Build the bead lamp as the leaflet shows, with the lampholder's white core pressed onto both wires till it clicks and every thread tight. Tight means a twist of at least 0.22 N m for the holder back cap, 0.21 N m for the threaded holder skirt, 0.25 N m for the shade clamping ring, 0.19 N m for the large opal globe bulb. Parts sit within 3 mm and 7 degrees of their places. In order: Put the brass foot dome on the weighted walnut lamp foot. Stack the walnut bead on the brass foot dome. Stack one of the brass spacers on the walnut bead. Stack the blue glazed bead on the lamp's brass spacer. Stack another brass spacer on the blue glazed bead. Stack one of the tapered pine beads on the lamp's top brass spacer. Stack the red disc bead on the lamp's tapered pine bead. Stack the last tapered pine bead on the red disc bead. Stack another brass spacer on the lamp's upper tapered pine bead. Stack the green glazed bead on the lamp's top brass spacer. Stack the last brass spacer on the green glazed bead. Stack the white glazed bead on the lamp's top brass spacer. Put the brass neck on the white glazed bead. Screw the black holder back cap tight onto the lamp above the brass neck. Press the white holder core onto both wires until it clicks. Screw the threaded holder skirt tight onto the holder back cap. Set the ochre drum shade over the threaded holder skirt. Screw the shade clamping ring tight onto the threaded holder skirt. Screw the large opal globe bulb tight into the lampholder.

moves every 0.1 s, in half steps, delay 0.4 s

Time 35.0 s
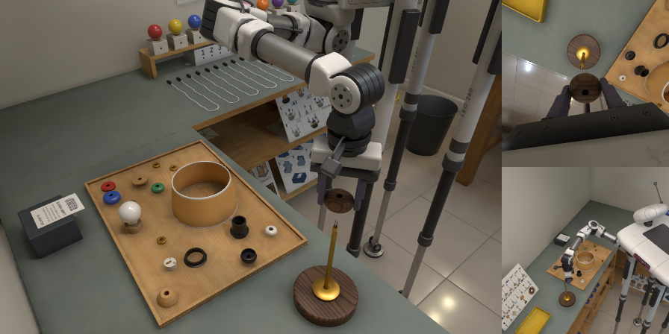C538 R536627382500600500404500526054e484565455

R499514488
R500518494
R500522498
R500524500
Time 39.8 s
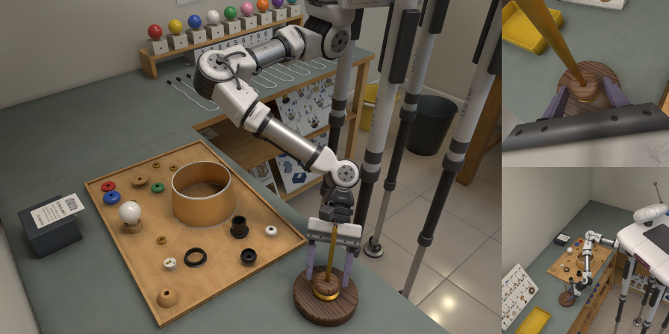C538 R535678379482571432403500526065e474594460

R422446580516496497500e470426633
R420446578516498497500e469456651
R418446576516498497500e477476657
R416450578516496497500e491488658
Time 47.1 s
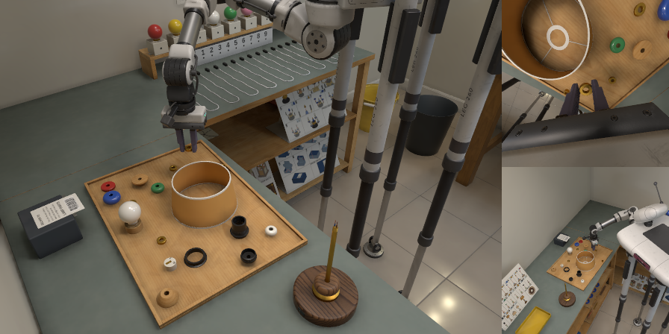C538 R454659472500600500400500509023e472569556

R590460426e476484419
R590462422e468512412
R586464420e473512401
R584466416e483494389
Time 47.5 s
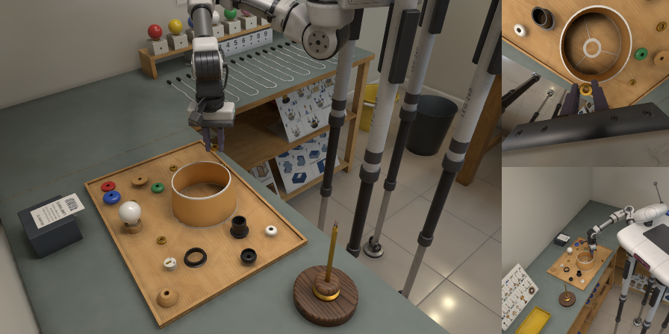C538 R476648456500600500400500509023e467566543

R582466414
R580470410
R578472408e502516374
R576474405e508526376
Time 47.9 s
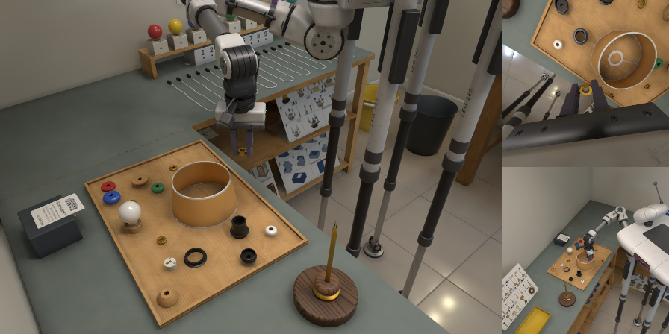C538 R495640439500600500400500509023e462566522

R572476405
R571478403
R571478401
R569480399
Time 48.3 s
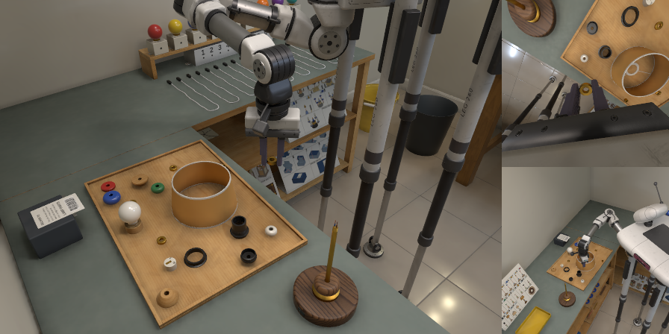C538 R511634420500600501400500509023e463567495

R565482397498500498500
R554488408
R537492426
R519498445
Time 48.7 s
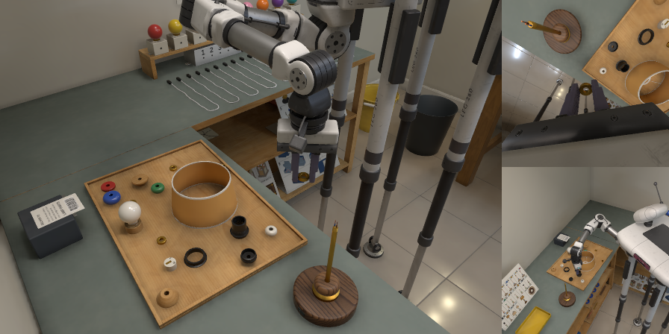C538 R526629399500600501400500509023e473565470

R504502462
R499504476
R497504486
R498502494
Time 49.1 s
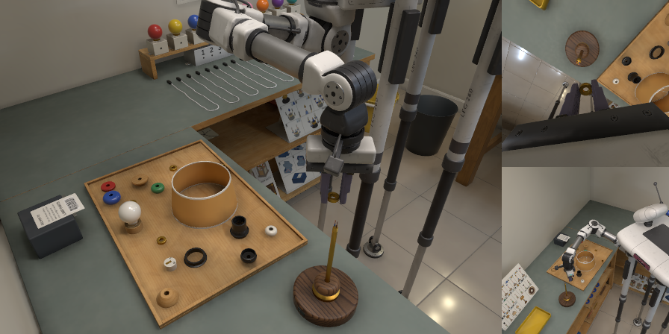C538 R535628382500600501400500509023e483566456

hold
R500500498
hold
R500500500
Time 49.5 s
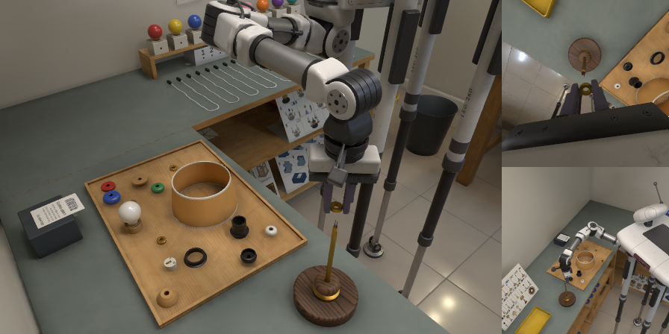C538 R535628379500600500400500509023e484567454

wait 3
R500502494
R499504486
R499506482
R499508482
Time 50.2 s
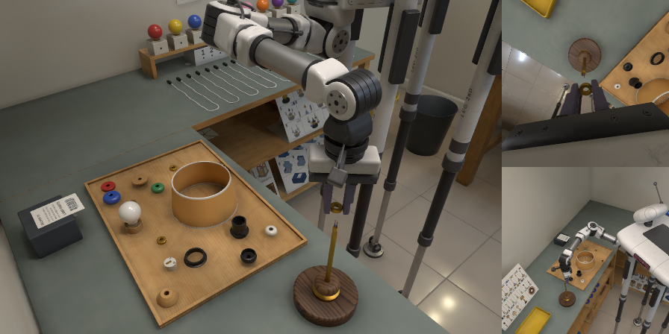C538 R535628379500600500400500509023e484567454

R501512486
R500514492
R500518496
R500522500
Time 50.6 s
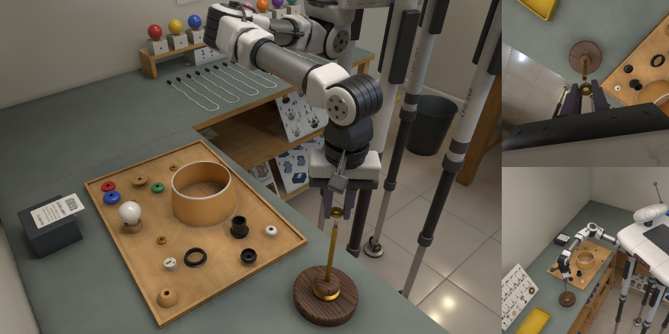C538 R535629375500600500400500509023e486568451

R500524500
R500526500498500500500
R500532500490500502500
R498538500480500503500
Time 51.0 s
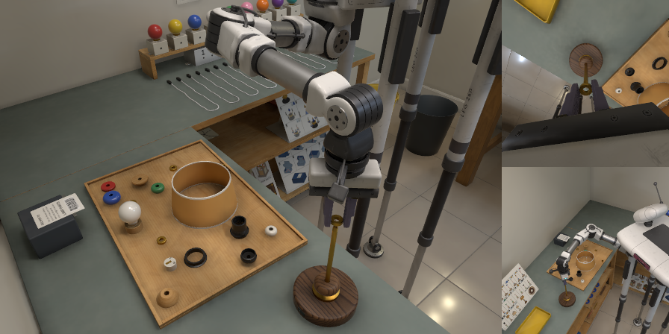C538 R535633374500600500400500509023e486570450

R500536500470500503500
R500530500464500502500
R500526502460500504500
R500524502460500504500
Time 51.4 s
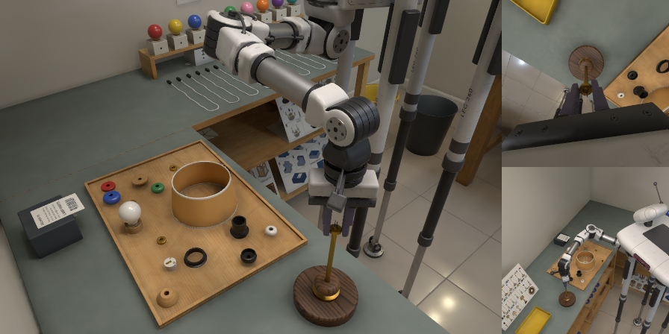C538 R535640374499600493400500509023e484572452

R500524502462500502500e470516533
R500526502462500502500
R500528502460500504500
R500532502462500504500
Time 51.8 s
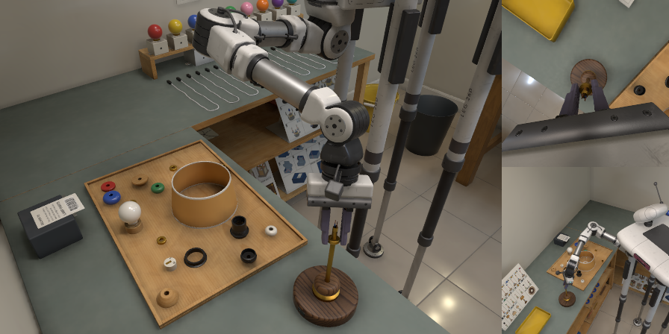C538 R535646374496593464400500509023e477572460

R500544502468500503500
R500560502474500501500
R500578502e494574500
R500586502496500500500e500562492
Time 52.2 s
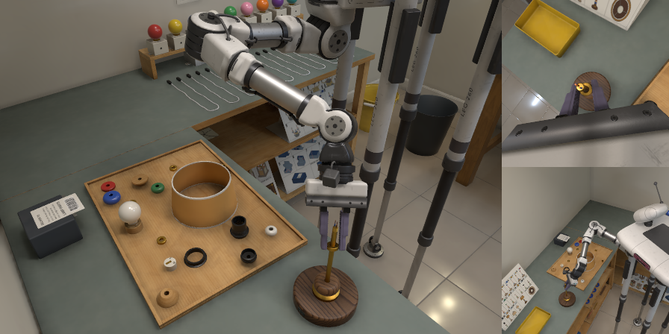C538 R535650374494581441400499509023e473576464

R500574502
R500554502
R500536502
R500526502
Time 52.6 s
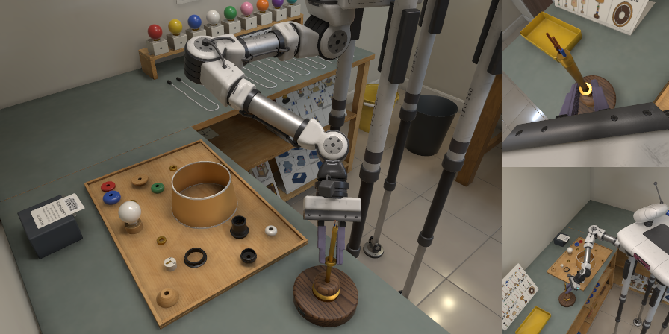C538 R535663374494570429400500509023e470590466

R500516502
hold
hold
R500500500500500500500
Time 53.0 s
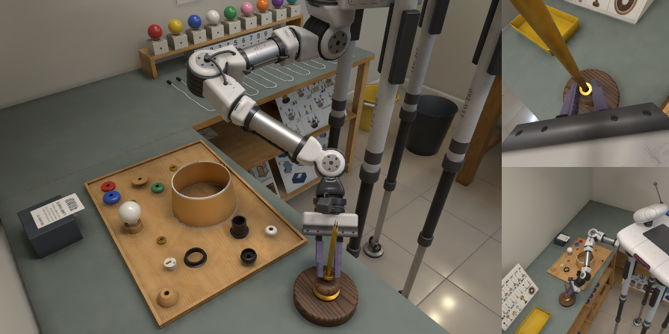C538 R535672374494570429400500509023e470599466

hold
hold
hold
R500500500500500500540
R500500500500500500540
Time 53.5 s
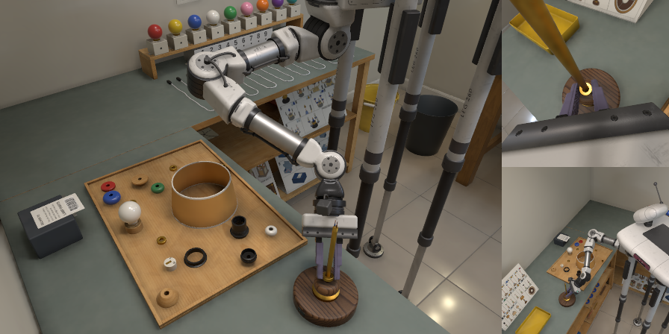C538 R535673374494570429400500509023e470600466

R500500500500500500540
R500500500500500500534
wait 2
R498496508502500500500
R497488530
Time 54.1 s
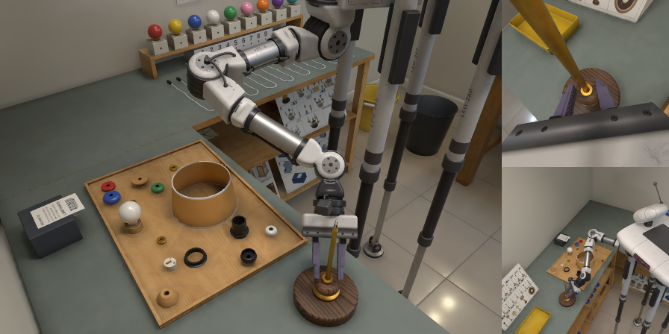C538 R535673374494570429400500509044e470600466

R482478551504502500500
R449468566510504500500
R421462570514504499500e462420586
R403462570516506499500e470406595
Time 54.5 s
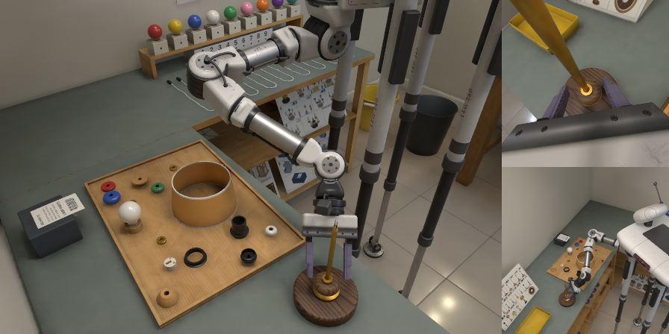C538 R535672375494571429400500509064e469599467

R397464563516506499500e477404601
R395466559518506497500e489406600
R393468557518506497500
R389468555518506497500e499450600
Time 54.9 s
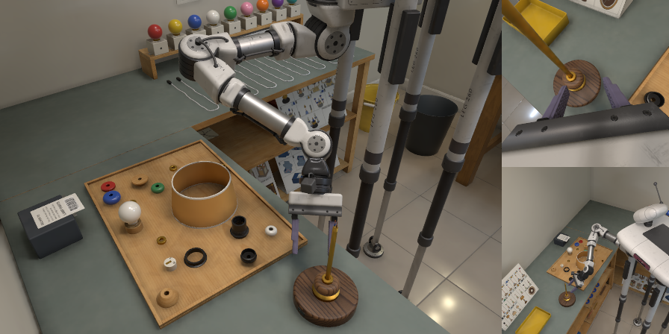C538 R525666387493575434401500511064e464590479

R389470555518506497500e495488604
R389476555518506497500e500496592
R389484555518506497500e502502578
R389488555518506497500e505502564
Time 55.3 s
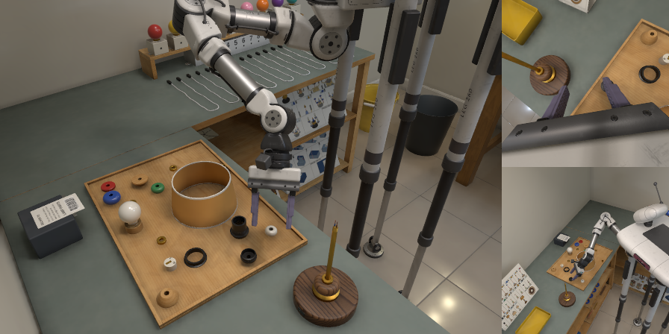C538 R503659400491582444401500515064e461571499

R387494557518506497500e505502556
R387500557518506497500e506500542
R387506557518506497500
R389512557518506497500
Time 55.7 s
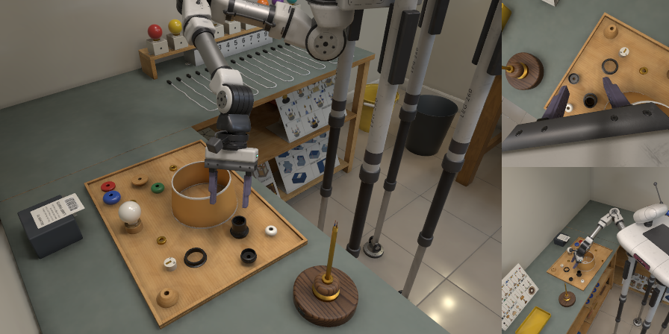C538 R477653413492590457402501520064e461569523

R389518557518506497500
R389522555518506497500
R391528555518506497500
R391532555516506497500
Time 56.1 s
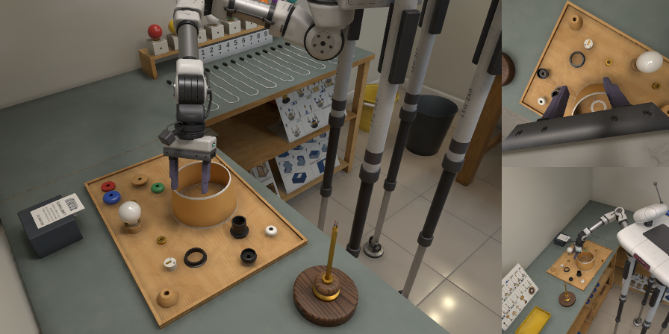C538 R453653426493595469403501524064e462570530

R393536555516506497500
R393540555516506495500
R398544551516506495500
R400550549516506497500
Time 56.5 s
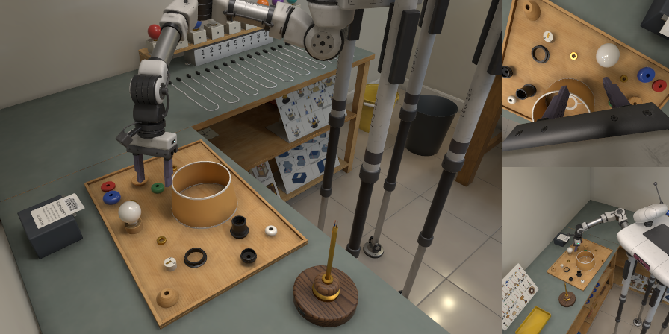C538 R433658436495598480404500528064e461574531

R412556544514506499500
R438556533510504498500
R463550518506502500500
R484538507
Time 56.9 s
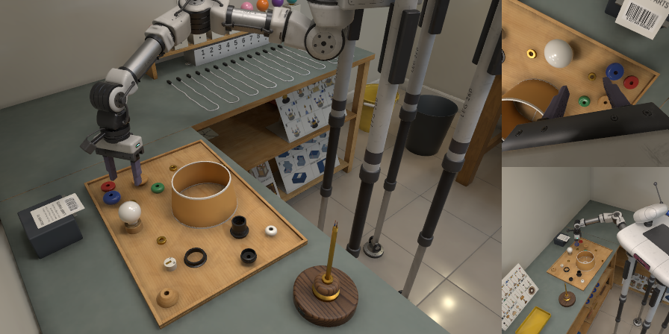C538 R408667449499600493405501532064e458585523

R496528500
R500516498
R500510500
R500504500500500500500
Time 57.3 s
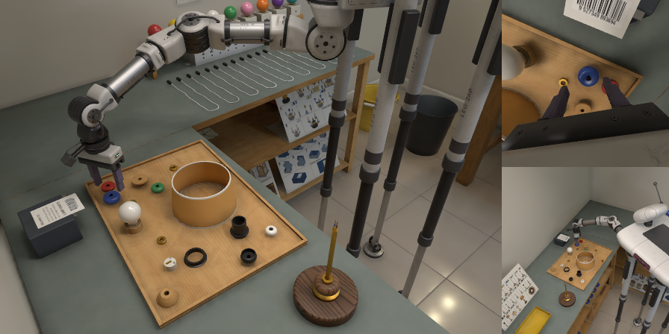C538 R397677455501600499406501535064e457592517

hold
hold
hold
hold
